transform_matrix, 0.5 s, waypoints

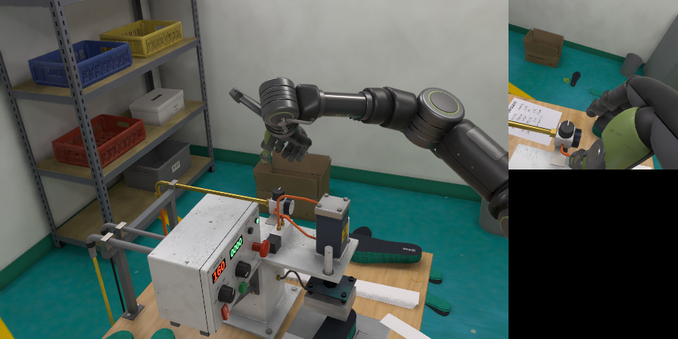R 380 -555 1168, 26 -32 -91, -86 -50 -8, 43, tips 16 20 114, 25 79 114, 6 80 114, -11 80 112, -28 81 98. Camera 725 299 1639, -29 -83 -48, -93 36 -6
matrix: 0.432 -0.863 0.263 0.380 -0.807 -0.500 -0.315 -0.555 0.403 -0.076 -0.912 1.168; gripper: 0.043; thumb: 0.016 0.020 0.114; index: 0.025 0.079 0.114; middle: 0.006 0.080 0.114; ring: -0.011 0.080 0.112; little: -0.028 0.081 0.098

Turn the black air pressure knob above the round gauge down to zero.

matrix: 0.445 -0.891 0.091 0.350 -0.872 -0.454 -0.185 -0.624 0.206 0.003 -0.979 1.084; gripper: 0.044
